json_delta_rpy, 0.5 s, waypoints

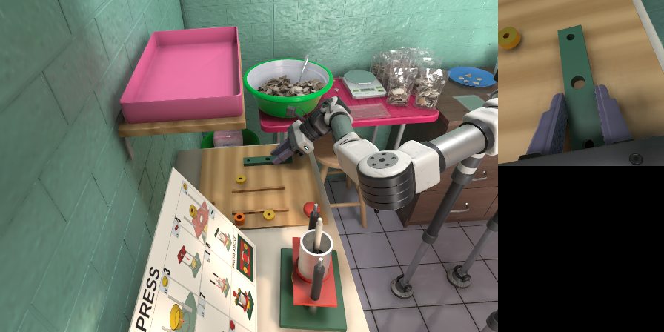R 685 -314 25, 73 -13 -67, -18 -98 -1, 29. Base. Camera 919 444 678, -15 -74 -65, -97 23 -5

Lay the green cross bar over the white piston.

{"arm": {"position": {"x": 24.6, "y": 78.4, "z": 124.6}, "rotation": {"roll": 0.1, "pitch": 0.2, "yaw": -25.5}, "grip": 0.18}, "base": {"forward": 0.2, "left": 0.2, "turn_left": 0.0}}
